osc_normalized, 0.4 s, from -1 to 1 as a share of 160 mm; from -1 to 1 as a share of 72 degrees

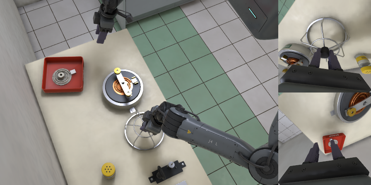R 453 -285 179, 34 4 -94, 25 96 13, 40. L 423 117 89, 24 -24 -94, 70 72 0, 27. Base. Camera 642 432 1219, -20 -37 -91, -91 41 4

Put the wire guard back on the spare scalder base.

[0.000, 0.000, 0.000, 0.000, 0.000, 0.000, 0.15, -0.002, -0.003, 0.271, 0.000, 0.000, 0.000, 0.99, 0.000, 0.000, 0.000]
